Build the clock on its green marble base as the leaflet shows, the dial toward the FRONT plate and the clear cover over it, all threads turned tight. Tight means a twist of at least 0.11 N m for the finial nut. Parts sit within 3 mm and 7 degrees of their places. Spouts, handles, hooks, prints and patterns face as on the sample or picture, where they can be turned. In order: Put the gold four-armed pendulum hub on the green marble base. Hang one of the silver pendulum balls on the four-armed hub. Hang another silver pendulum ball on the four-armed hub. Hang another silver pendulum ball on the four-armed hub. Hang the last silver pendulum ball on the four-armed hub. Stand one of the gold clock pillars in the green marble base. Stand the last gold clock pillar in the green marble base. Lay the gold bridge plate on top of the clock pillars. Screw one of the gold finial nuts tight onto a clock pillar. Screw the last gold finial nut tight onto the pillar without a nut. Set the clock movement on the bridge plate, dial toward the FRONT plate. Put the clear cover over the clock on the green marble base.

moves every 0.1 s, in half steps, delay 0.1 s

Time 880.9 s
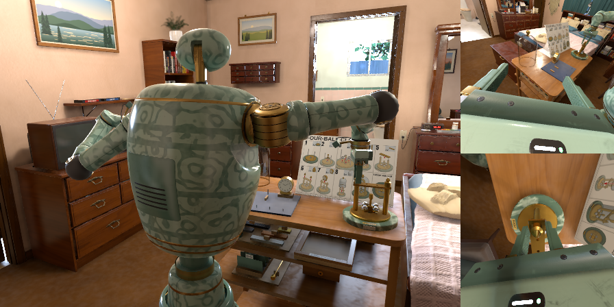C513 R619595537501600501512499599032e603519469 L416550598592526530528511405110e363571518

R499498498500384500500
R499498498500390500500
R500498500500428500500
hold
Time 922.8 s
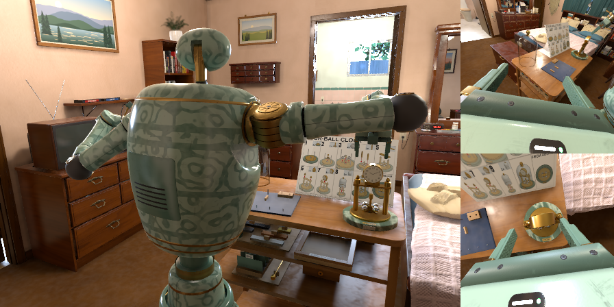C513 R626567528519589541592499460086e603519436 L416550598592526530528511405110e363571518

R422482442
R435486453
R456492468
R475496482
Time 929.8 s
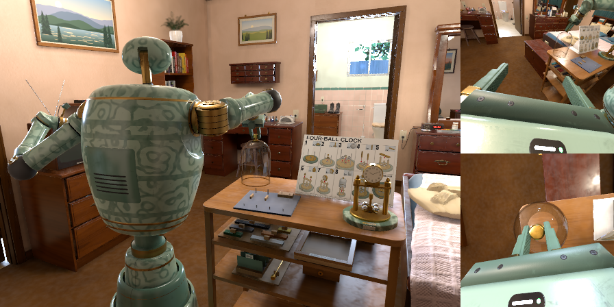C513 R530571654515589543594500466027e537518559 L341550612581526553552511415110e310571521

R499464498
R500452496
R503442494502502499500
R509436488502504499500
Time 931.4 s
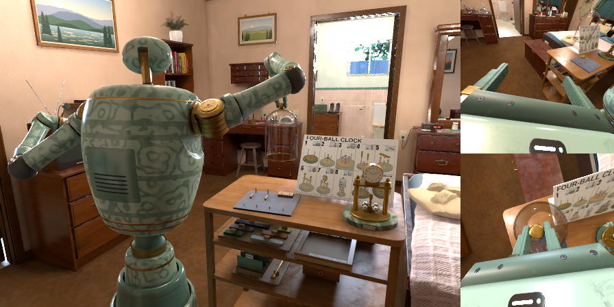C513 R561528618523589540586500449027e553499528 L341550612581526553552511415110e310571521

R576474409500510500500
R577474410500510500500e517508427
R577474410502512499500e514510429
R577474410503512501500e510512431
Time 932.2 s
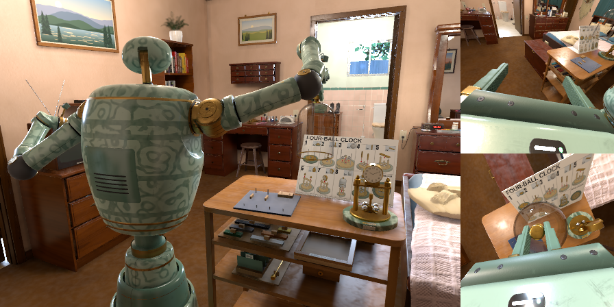C513 R592519580529589535578499437027e559503500 L341550612581526553552511415110e310571520

R579474409502512499500e505522474
R578474408502512499500e505524476
R575476411502512499500e501512478
R572474413502512499500
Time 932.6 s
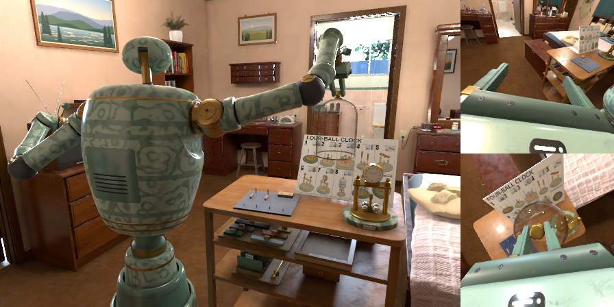C513 R608514561532589533572500431027e560507493 L341550612581526553552511415110e310571520

R568476418500510500500
R561478427500508500500
R557480436501508497500
R550482443501508497500
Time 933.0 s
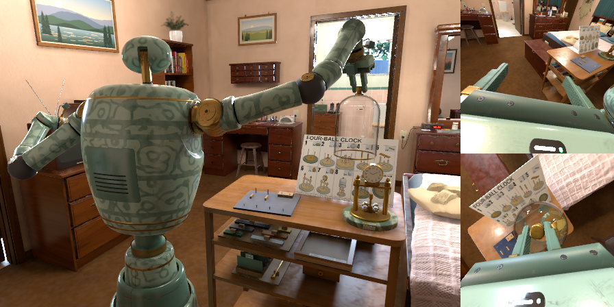C513 R621510545533589531568500427027e559505491 L341550612581526553552511415110e310570520

R541488448
R536494455499504498500
R528500465
R520506474
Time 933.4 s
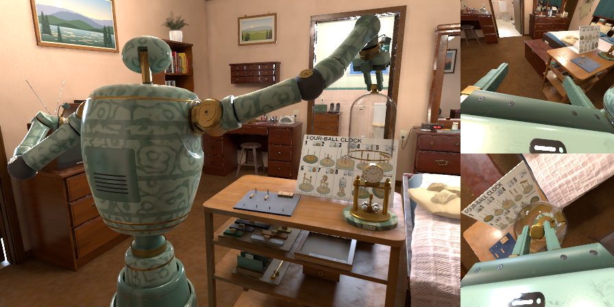C513 R630509535535589530565500424027e558503491 L341550612581526553552511415110e310570520

R513510483500502500500
R507508491
R501504497
hold
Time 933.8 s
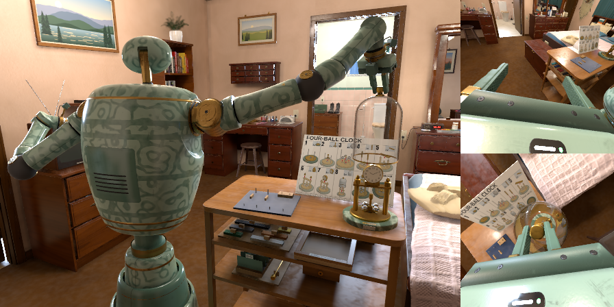C513 R633511532535589529565500424027e559503491 L341550612581526553552511415110e310570520

hold
hold
R500508500
R501522502
R500546500
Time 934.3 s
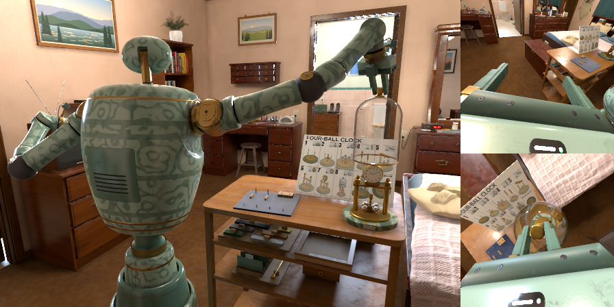C513 R633513532535589529564500424027e559504491 L341550612581526553552511415110e310570520

R500564500
R499580498
R499584498
R498586497
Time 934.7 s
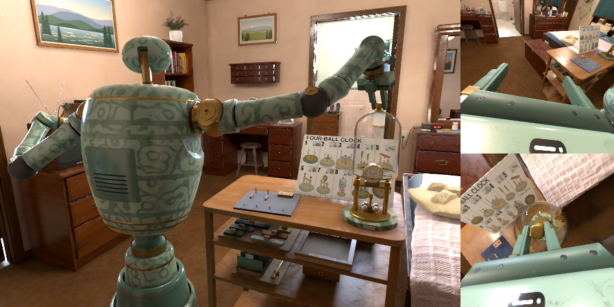C513 R633528532536589529564499423027e560515485 L341550612581526553552511415110e310570520

R496586498
R496588498
R497586499
R497582499
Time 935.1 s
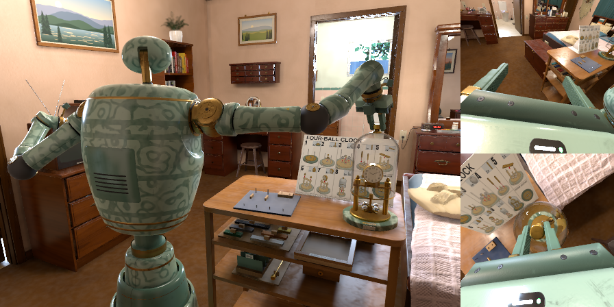C513 R633546532536589530564500423027e559527479 L341550612581526553552511415110e310570520

R497576499
R499554498
R499532498
R497512499
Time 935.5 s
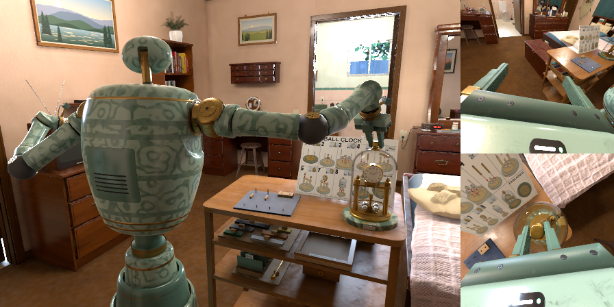C513 R633561532535589530565500424027e558533475 L341550612581526553552511415110e310570520

R497502499
hold
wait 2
R500498500
R498502501
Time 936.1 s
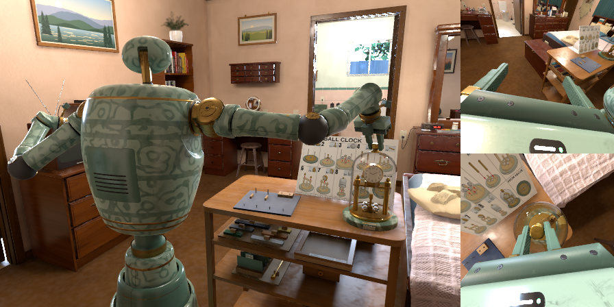C513 R633562532535589529565500424027e558533474 L341550612581526553552511415110e310570520

R497506499
R499508498
R499508498
R497508499
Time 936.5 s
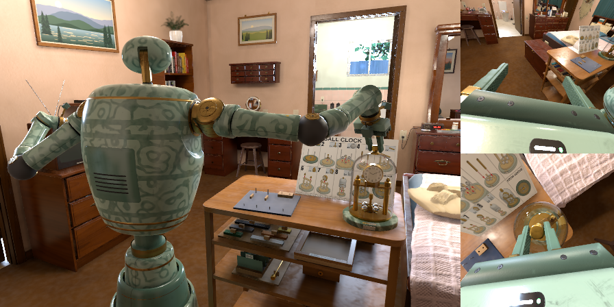C513 R633564532535589529564500424027e557534474 L341550612581526553552511415110e310570520

R497508499
R497506499
R499502498
hold
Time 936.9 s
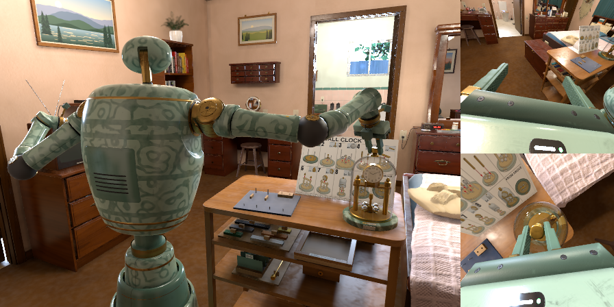C513 R633566532535589529565500424027e557535473 L341550612581526553552511415110e310570520

hold
R500500500499500498523
hold
R498500501500500500500
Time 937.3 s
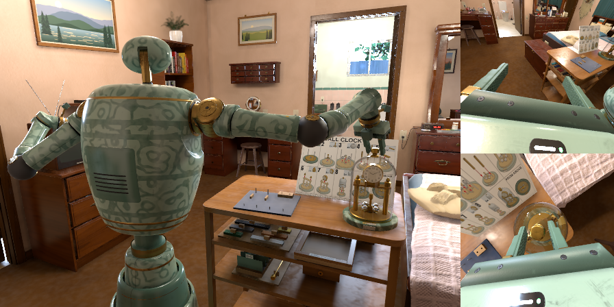C513 R633566532536589529565499424050e557535473 L340550612581526553552511415110e310570520

hold
hold
R501490497
R499474498
R495448499
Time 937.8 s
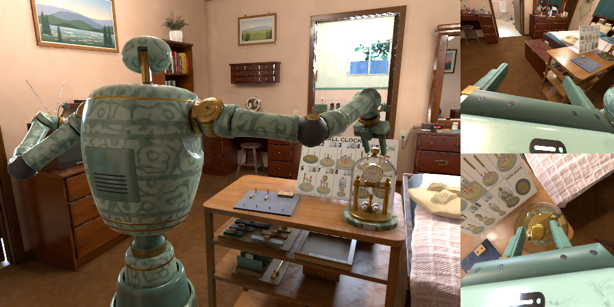C513 R633566532535589529565499424050e557535474 L341550612581526553552511415110e310570520

R485426497
R456430493
R424452485
R403470478
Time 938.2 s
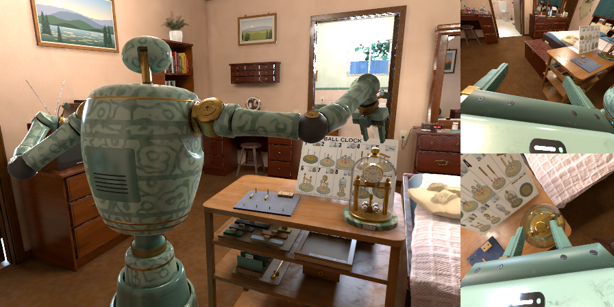C513 R629553532535589530565499424050e557533473 L341550612581526553552511415110e310570520

R398478477
R415484483e476512456
R442490488e482496466
R468496493
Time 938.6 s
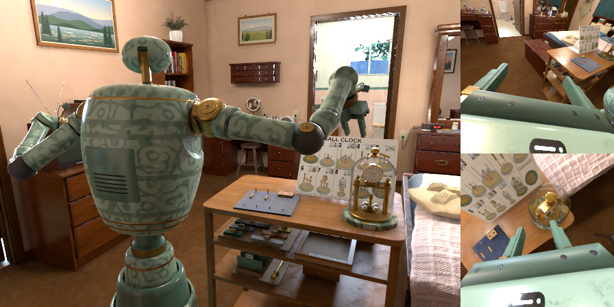C513 R610548528536588530564499424050e552539464 L340550612581526553552511415110e310571520

hold
hold
hold
hold
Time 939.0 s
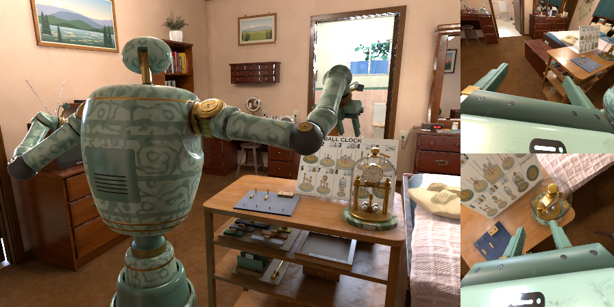C513 R606547527536589529565499424050e551538461 L341550612581526553552511415110e310571520

hold
hold
hold
hold
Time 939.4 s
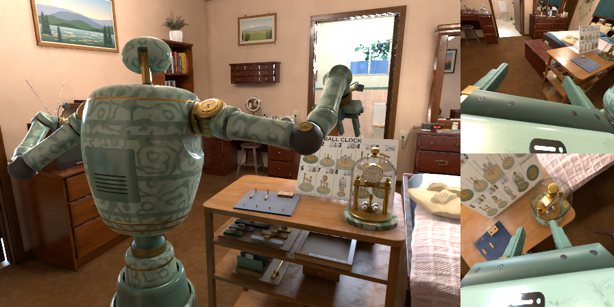C513 R606547527535589529565499424050e551538461 L340550612581526553552511415110e310571520

hold
hold
hold
hold
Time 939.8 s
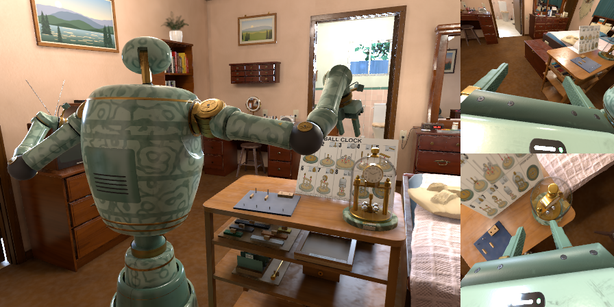C513 R606547527535589529565499424050e551538461 L340550612581526553552511415110e310571520

done
